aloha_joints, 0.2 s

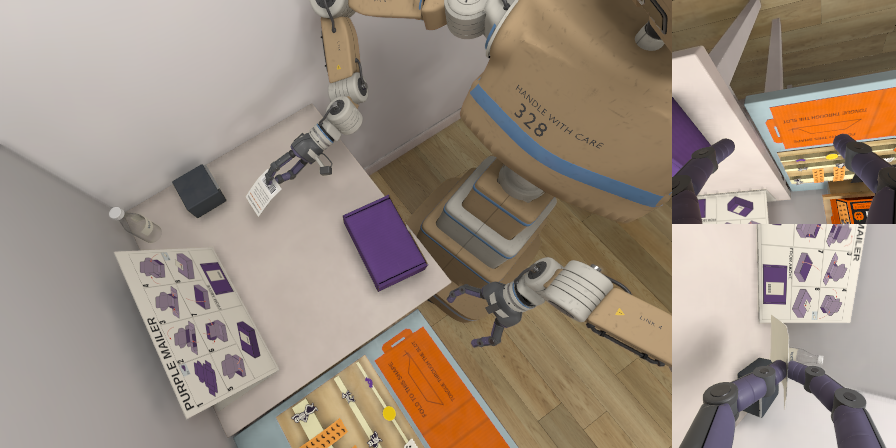R joints 66 74 -115 119 44 -53 72, 479 -455 174, 90 -23 -37, 36 -10 93, 0, tips 0 -4 145, 0 8 146. L joints 76 22 -92 111 -72 -43 57, 419 98 94, 46 -19 -86, 40 92 1, 90, tips 0 54 146, 0 -53 147. Torso joints 503. Base. Camera 627 -23 971, -20 -28 -94, -68 73 -7
[1.332, 0.382, -1.605, 1.936, -1.253, -0.743, 1.003, 0.72, 0.000, 0.054, 0.146, 0.000, -0.053, 0.147, 1.149, 1.296, -2.014, 2.084, 0.775, -0.931, 1.253, 0.00, 0.000, -0.004, 0.145, 0.000, 0.008, 0.146, 0.503, 0.000, 0.000, 0.000]

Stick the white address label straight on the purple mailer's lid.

[1.332, 0.381, -1.605, 1.936, -1.253, -0.743, 1.003, 0.71, 0.000, 0.053, 0.146, 0.000, -0.054, 0.147, 1.115, 1.204, -2.070, 2.177, 1.102, -1.017, 0.962, 0.00, 0.000, 0.007, 0.139, 0.000, -0.010, 0.137, 0.503, 0.000, 0.000, 0.000]
